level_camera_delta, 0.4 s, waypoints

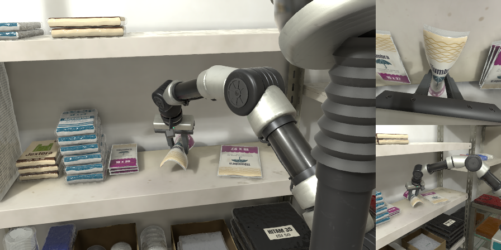R -38 449 1077, 10 85 51, -98 0 19, 37. Camera 1602, -1 31 95, 100 2 0

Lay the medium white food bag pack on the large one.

R638486508500497500499
